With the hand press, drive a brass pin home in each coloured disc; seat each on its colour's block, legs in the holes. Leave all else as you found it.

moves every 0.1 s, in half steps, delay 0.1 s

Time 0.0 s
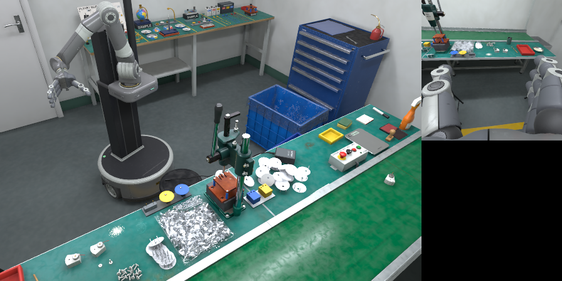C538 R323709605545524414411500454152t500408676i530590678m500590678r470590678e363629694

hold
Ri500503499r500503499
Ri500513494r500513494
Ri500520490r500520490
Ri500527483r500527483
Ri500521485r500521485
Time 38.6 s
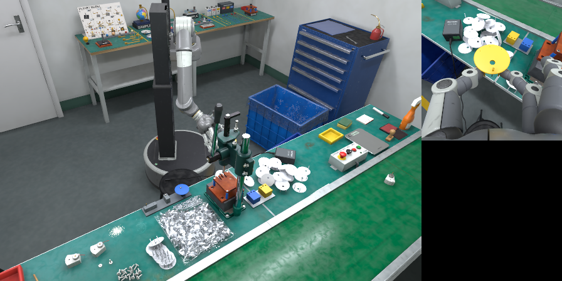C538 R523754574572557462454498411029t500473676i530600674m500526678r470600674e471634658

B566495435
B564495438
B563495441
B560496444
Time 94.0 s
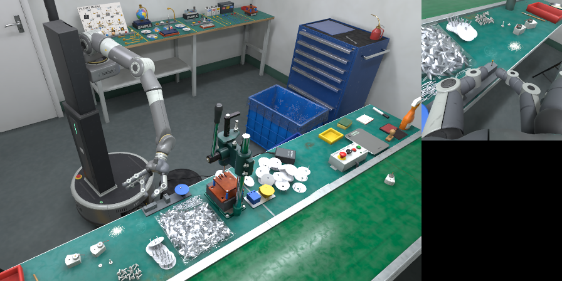C538 R435780501477545414403496524014t500480675i530624657m500518678r470625657e414678618

R499500490
hold
hold
R499500498t500503500m500498500
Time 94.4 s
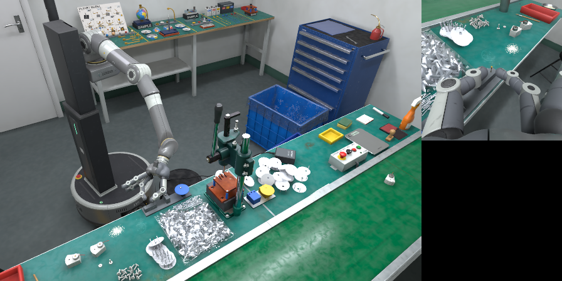C538 R435780499474543414404496527014t500480675i530624657m500517678r470625657e413681617

R499502496t500502500i500499501m500496499r500499501
R498504492i500500499m500498500r500500499
R497506490t500502500i500499501m500497499r500499501
R497508488t500501501i500501499m500500501r500501499
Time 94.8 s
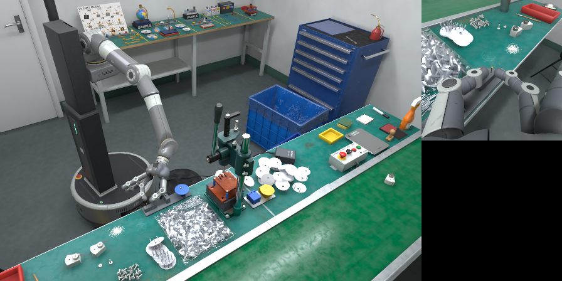C538 R434781498474543414404496527010t500482675i530623658m500515678r470623659e412683616

R495510485t500502499i500499501m500497499r500501499
R495512485t500500501i500499500m500501500r500503497
R496512487i500503498m500501500
R497506490t500499500
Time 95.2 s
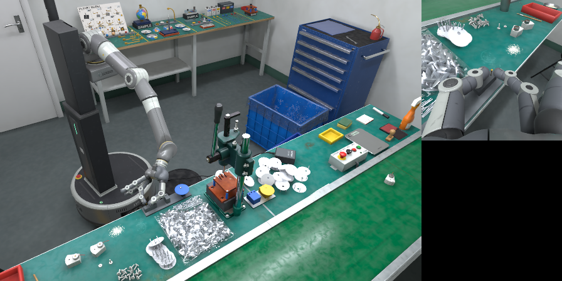C538 R433783495474543414404496527007t500483676i530621661m500514677r470622660e409688614

R498504494i500503497m500501501
hold
hold
Rt500504500m500496500r500503497
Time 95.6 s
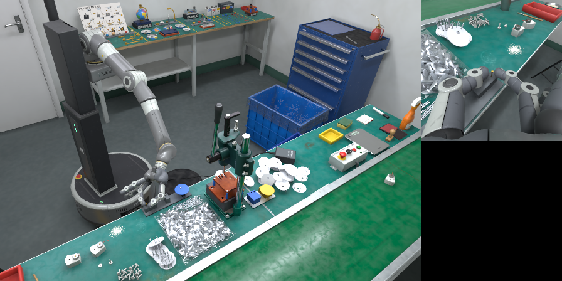C538 R433784494474543414404496527009t500483676i530624657m500515678r470622660e408689614

Rm500495500
Rt500504501m500494500
Rt500504500m500494500
Rt500505500
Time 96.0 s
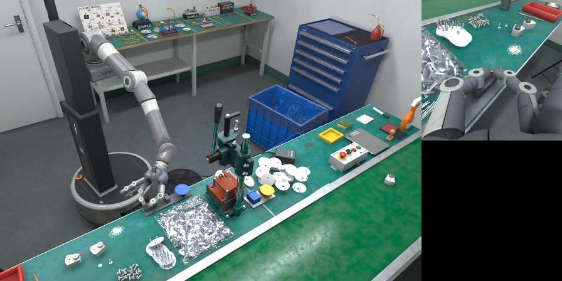C538 R433784494474543414404496527001t500486676i530624657m500511679r470621660e408689614

R498500501t500502499i500499501m500496498r500502498
Ri500494505m500495497r500499500
R500500500t500502498i500493506r500498501
Ri500492506r500499501
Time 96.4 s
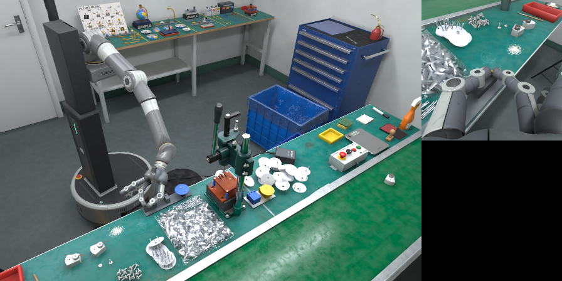C538 R433784494475543414404496526000t500487676i530621660m500509678r470618663e408689614

Ri500492506r500501499
hold
R500498500
R500492500i500498502r500497502
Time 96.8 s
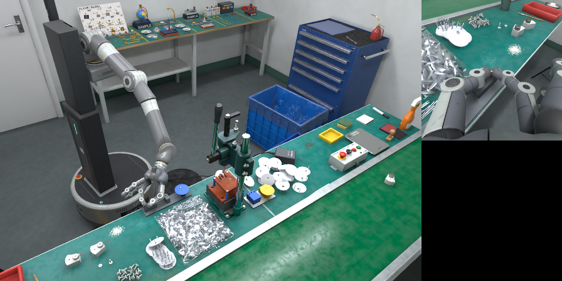C538 R433784494474543414404496527000t500487676i530613666m500509678r470617664e408689614

R500484500
R500480500i500498501r500495503
R500480500i500501499
R501478502i500501499r500497502
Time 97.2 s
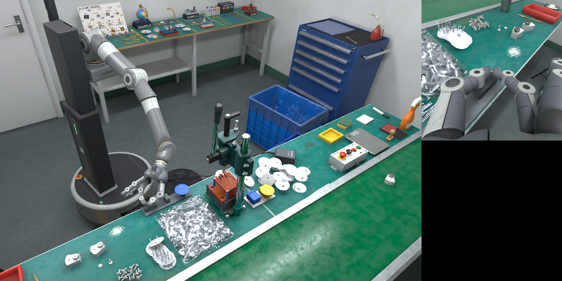C538 R433781494475543414404496526000t500487676i530610668m500509678r470612667e409684614

R504476505i500499500
R517480516
R532484530
R547492545
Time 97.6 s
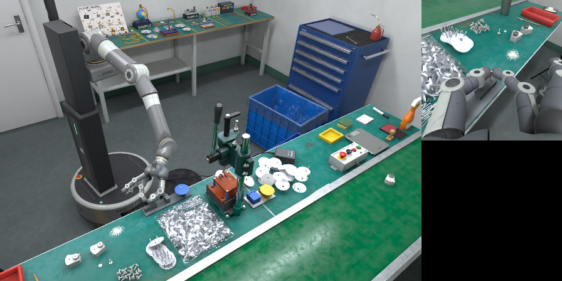C538 R436776496475543413404496526000t500487676i530610668m500509678r470610668e413679616

R555498550
R555500552
R556502554
R558500554
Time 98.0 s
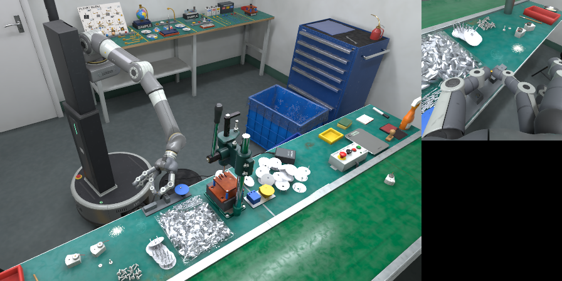C538 R448776507475543414404496526000t500487676i530610668m500509678r470610668e417679622

R558500554
R555500552
R555502552
R549502546
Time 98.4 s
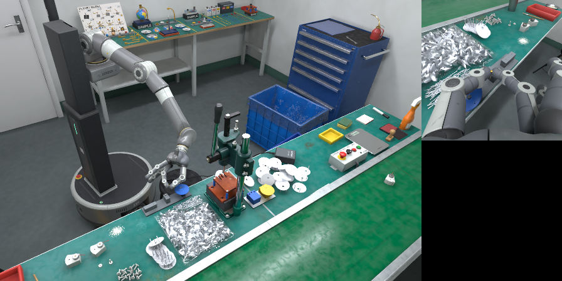C538 R461776519474543414404496527000t500487676i530610668m500509678r470610668e420683628

R541504538
R523510520
R508510506
hold
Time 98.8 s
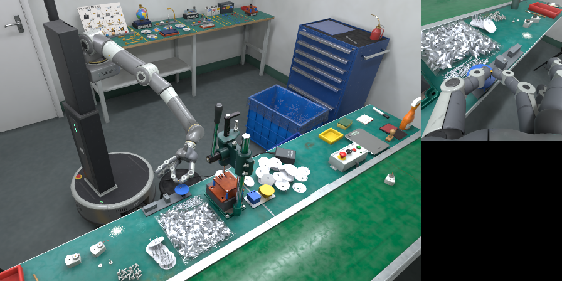C538 R468778526474543414404496527000t500487676i530610668m500509678r470610668e420689631

hold
hold
R499502502
R500502506
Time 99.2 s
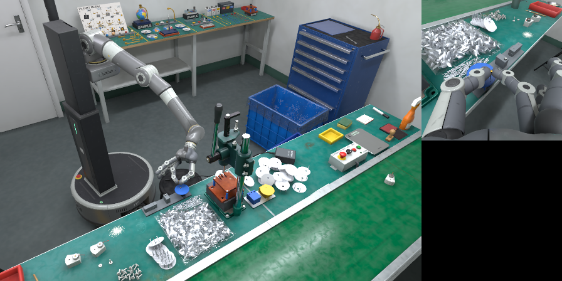C538 R468778526474543414404496527000t500487676i530610668m500509678r470610668e420689631

R500502506
R501502504
hold
R500502500
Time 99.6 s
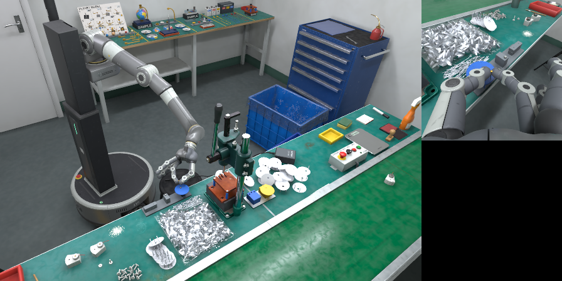C538 R468779527475543414404496527000t500487676i530610668m500509678r470610668e421689631

R498502501
R498502501
hold
R502502499
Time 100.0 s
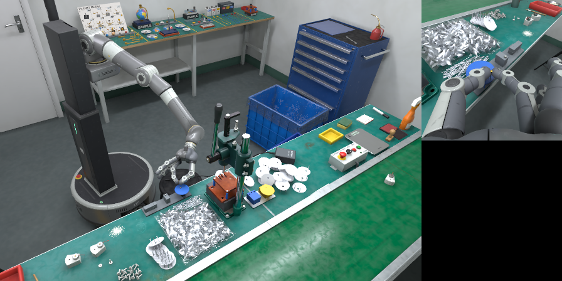C538 R468779527475543414404496527000t500487676i530610668m500509678r470610668e421690631

hold
R498502501
R500500500
R500502500
